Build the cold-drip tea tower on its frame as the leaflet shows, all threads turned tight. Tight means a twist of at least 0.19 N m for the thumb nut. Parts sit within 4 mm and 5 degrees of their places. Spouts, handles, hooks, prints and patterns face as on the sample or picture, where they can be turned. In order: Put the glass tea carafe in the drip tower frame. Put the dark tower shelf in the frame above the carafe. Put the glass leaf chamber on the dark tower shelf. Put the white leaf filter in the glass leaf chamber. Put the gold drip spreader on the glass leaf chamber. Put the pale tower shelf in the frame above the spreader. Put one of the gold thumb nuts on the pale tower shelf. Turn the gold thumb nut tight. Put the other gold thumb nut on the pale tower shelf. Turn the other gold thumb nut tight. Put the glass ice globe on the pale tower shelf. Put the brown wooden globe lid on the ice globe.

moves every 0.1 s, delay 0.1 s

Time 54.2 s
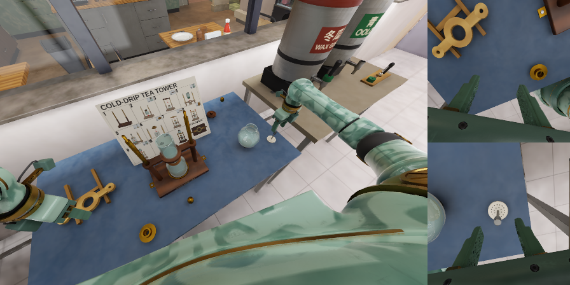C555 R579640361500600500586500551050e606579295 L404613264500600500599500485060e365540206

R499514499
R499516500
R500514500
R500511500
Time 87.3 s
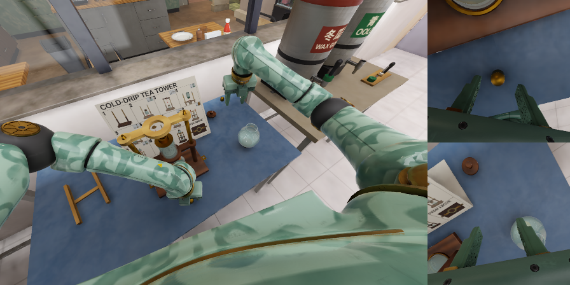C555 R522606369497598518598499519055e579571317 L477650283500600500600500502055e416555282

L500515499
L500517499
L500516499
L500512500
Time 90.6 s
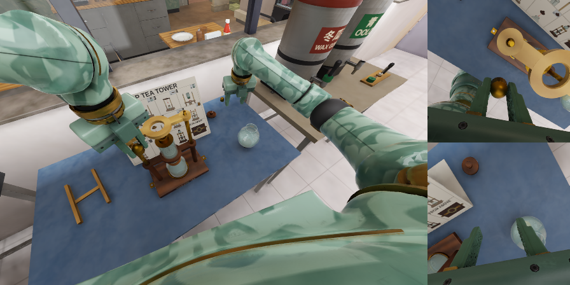C555 R522606369497598518598499519055e579571317 L451575297500600500557500582025e393499256

L475493520500493500500
L482501514500496500500
L491503507500498501500
hold
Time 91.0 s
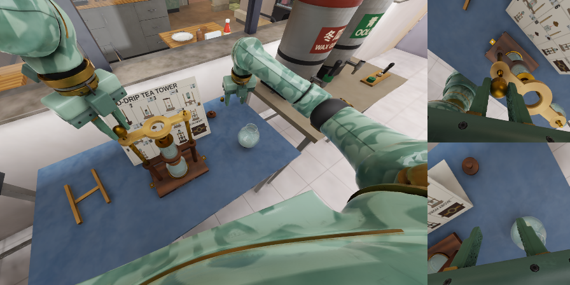C555 R522606369497598518598499519055e579571317 L442572305500600500549500587025e391500255

hold
L500499499
hold
L499502500
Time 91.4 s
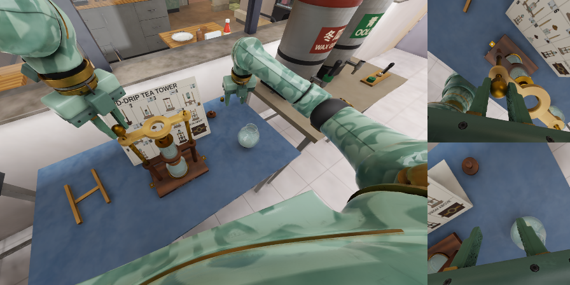C555 R522606369497598518598499519055e579571317 L441572305499600500548500588025e391500255

L499504500501500500500
L499505499
L499505499
L500505499
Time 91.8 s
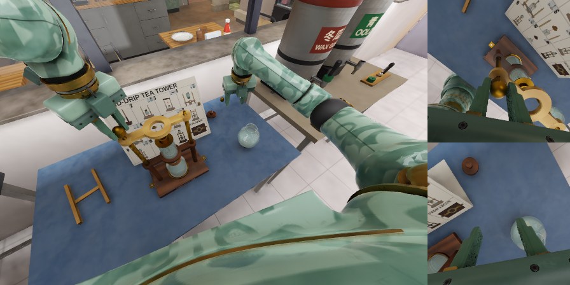C555 R522606369497598518598499519055e579571317 L441575305499600501548500588025e390501256

L500505500
L500505499
L500505499
L500506499
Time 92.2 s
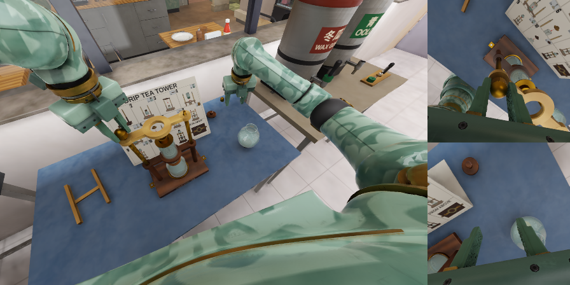C555 R522606369497598518598499519055e579571317 L441577305500600501548499588025e390502256

L500506500
L500505499
L500499499
hold
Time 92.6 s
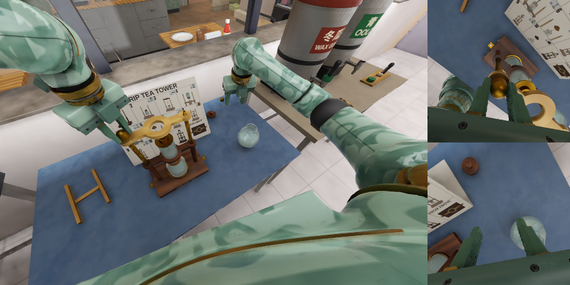C555 R522606369497598518598499519055e579571317 L441578306499600501548499588025e390503257

hold
hold
hold
hold
L499499499500515500500
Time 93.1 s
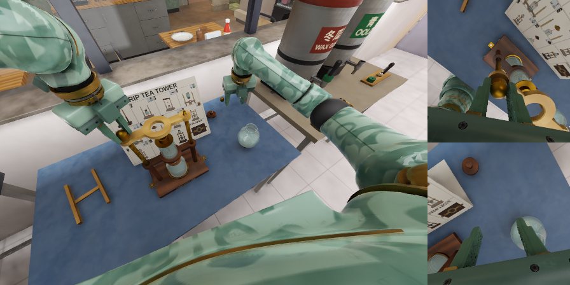C555 R522606369497598518598499519055e579571317 L441578305500600501548499588025e390503256

L499499499500532500500
L499499499500544501500
L499499499500551501500
L499499499500554501500
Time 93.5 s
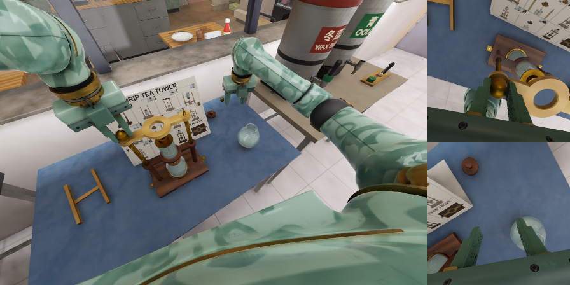C555 R522606369497598518598499519055e579571317 L441578305500600501584500555025e388507257

L499499499499554501500
L498499499499555501500
L498499499500555501500
L498499499500555501500
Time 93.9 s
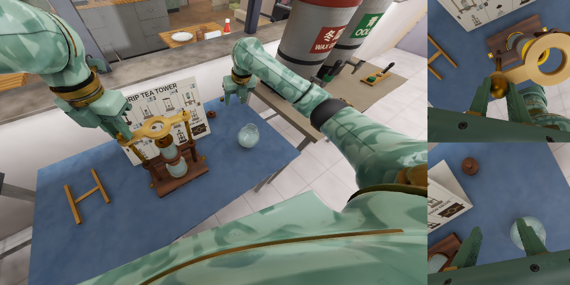C555 R522606369497598518598500519055e579571317 L441578305500600500598500478025e385515258

L498499499500555502500
L497500499500554502500
L497500499500554502500
L497500499500555502500
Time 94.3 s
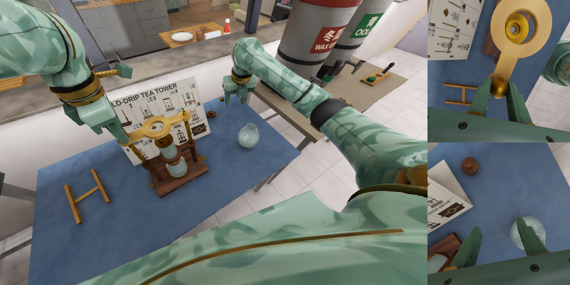C555 R522606369497598518598500519055e578571317 L441578305500600501544501410025e383524260

L497500500500555501500e499520503
L497500500500555501500
L497500500500555502500
L497500500500554502500e500521503
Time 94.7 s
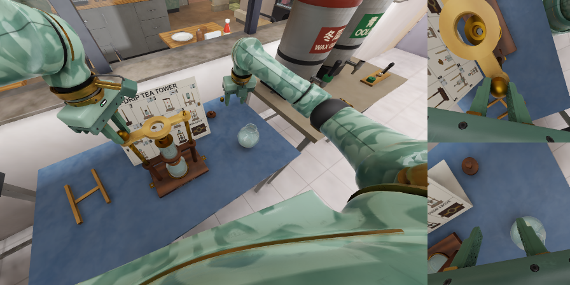C555 R522607369497598518598500519055e578571317 L441578305500600500476500403025e383530261

L497500500500554501500
L497500500500555501500
L497500500500555501500
L497500500500555502500
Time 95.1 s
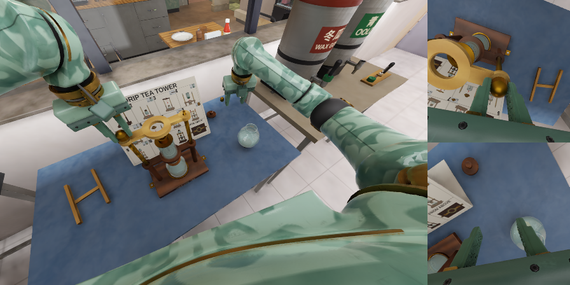C555 R522606369497598518598500519055e578571317 L441578305500600500409500458025e384540262

L497500500500555502500
L497500500500554501500e502509501
L497500500500554501500e499501499
L497500500500555502500e500500500
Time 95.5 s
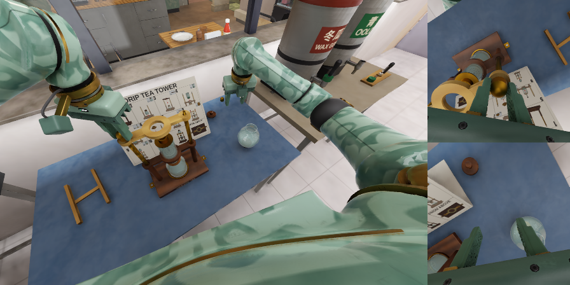C555 R522606369497598518598500519055e578571317 L441578305501600501407500536025e385544263

L497500500500554502500e500500500
L497500500500548502500e499499499
L497500500500539502500
L497500500500523502500
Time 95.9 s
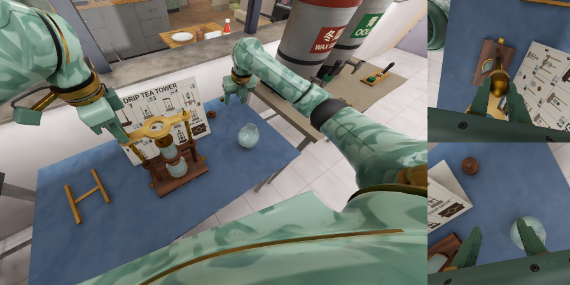C555 R522606369497598518598500519055e578571317 L441578305501600500446500584025e385545263

L497500500501509501500
hold
hold
L499500499500500500500
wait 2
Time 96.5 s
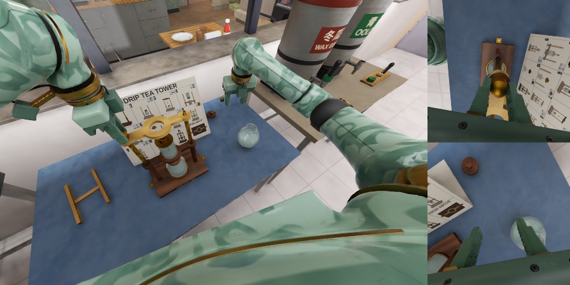C555 R522607369497598518598499519055e579571317 L441578305501600501459500591025e385546263

hold
L500499499500500500500
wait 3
L499499499500497500513
L498500500500485501500
L498500500500472501500
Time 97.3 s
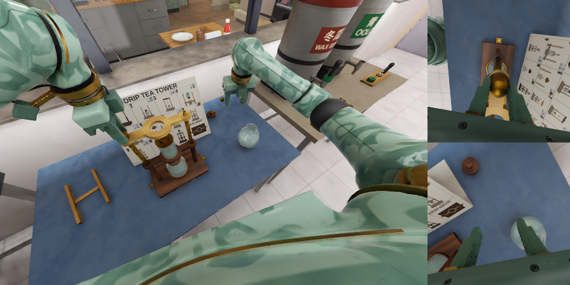C555 R522606369497598518598499519055e579571317 L441578305501600501456500590038e385545263

L499500500500459500500
L499500499500450499500
L500500499500446499500
L500499499500446500500
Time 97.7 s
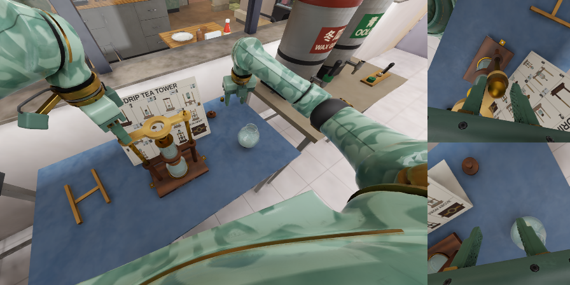C555 R522606369497598518598499519055e579571317 L441578305500600500411500547038e384537262

L500499499500445500500e499483498
L501499499500445499500
L501499499500445499500
L500499500500446500500
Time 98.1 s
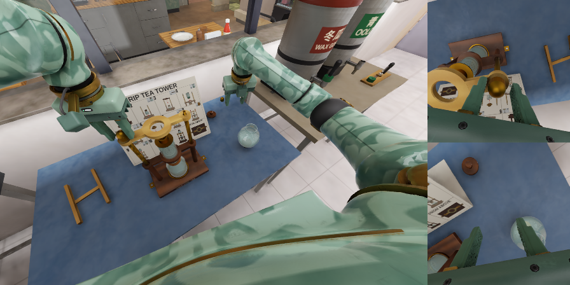C555 R522606369497598518598499519055e579571317 L441578305500600499405500468038e383529261

L501499500500446500500
L501499499500445499500
L501499499500445499500
L500500499500446500500
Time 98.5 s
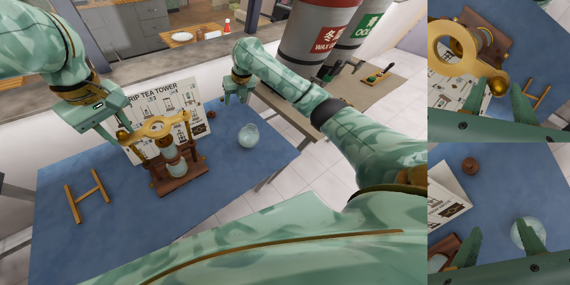C555 R522606369497598518598499519055e579571317 L441578305501600499457500410038e384522259

L500500500500446500500
L501499500500445499500
L501499499500445499500
L500499499500446500500
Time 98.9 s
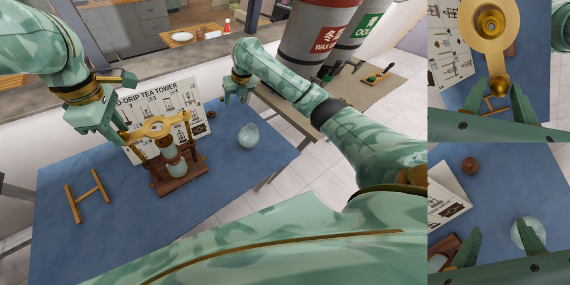C555 R522606369497598518598499519055e579571317 L441578305501600500525500403038e385516258

L500499499500446500500
L501499500500445499500
L501499500500445499500
L500499499500445499500
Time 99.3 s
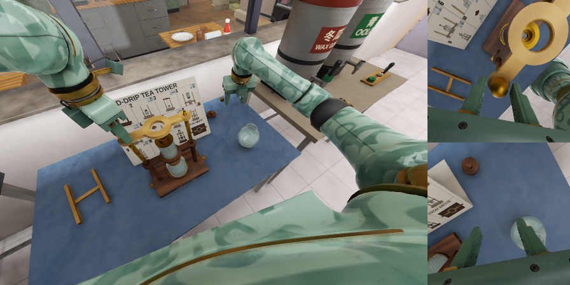C555 R522606369497598518598499519055e579571317 L441578305501600501592499460038e388506257

L500500499500445499500
L500500499500446499500
L500499500499446499500
L500499499499447500500e509487499
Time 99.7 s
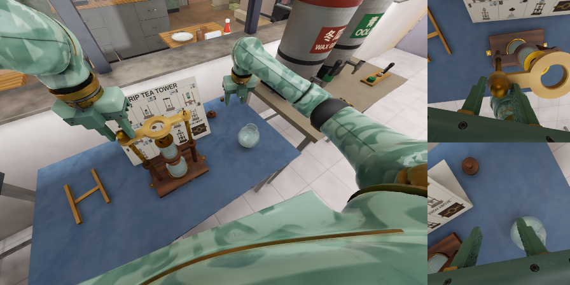C555 R522606369497598518598499519055e579571317 L441578305501600502596499529038e391500255

L500499500500456500500e504494500
L501500499500470500473e499502501
L500500499500494500500
L500500499500518500500
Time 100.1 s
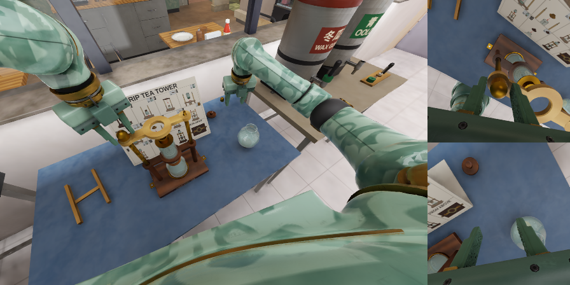C555 R522607369497598518598499519055e579571317 L441578305500600501560499580025e393497256

L500500499500538500500
L500500499500550500500
L499500499501556500500
L499500499501557500500
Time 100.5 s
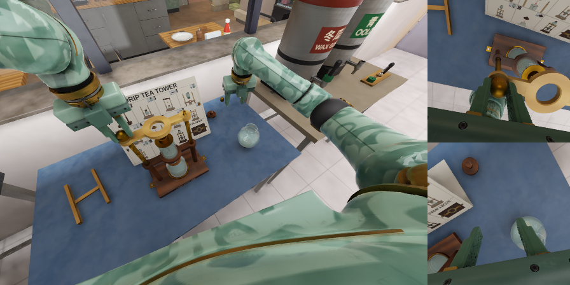C555 R522606369497598518598499519055e579571317 L441578305501600501593499536025e388505256

L499500499500556501500
L499500499500556501500
L499500499500556501500
L499500499501556501500
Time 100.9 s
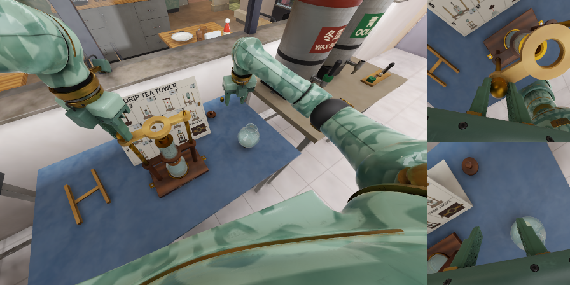C555 R522606369497598518598499519055e579571317 L441578305502600501594499465025e386511257

L498500499501556501500
L498500499500556501500
L498500499500556501500
L498500499501556501500
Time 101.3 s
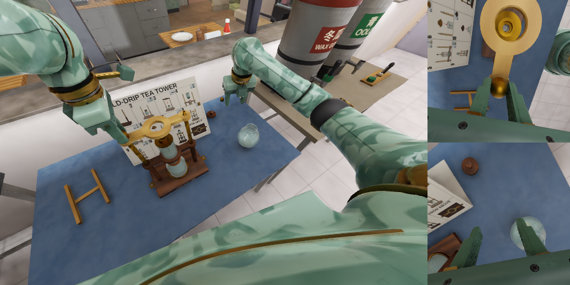C555 R522606369497598518598500519055e579571317 L441578305502600500539499408025e384520259

L498500500501556501500
L498500500501556501500
L498500500501556501500
L497500500501556501500
